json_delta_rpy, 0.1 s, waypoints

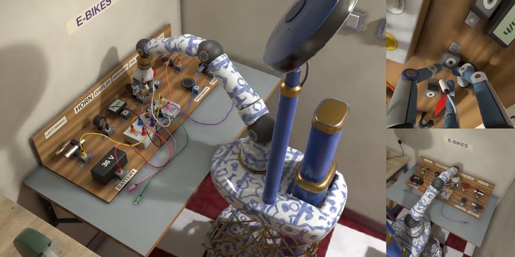R 680 -69 66, 16 1 -99, 99 0 16, 27, tips 0 -28 147, 10 6 147, -21 12 146. Base. Camera -342 1078 1387, 38 -58 -72, -84 -54 -1

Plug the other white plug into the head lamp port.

{"arm": {"position": {"x": 0.3, "y": 0.7, "z": -0.3}, "rotation": {"roll": -0.1, "pitch": -0.1, "yaw": 0.0}, "grip": 0.22, "thumb": {"thumb_x": 0.0, "thumb_y": 0.2, "thumb_z": -0.1}, "index": {"index_x": 0.1, "index_y": 0.2, "index_z": 0.0}, "middle": {"middle_x": -6.0, "middle_y": 3.5, "middle_z": 0.5}}, "base": {"forward": 0.3, "left": 0.0, "turn_left": 0.0}}
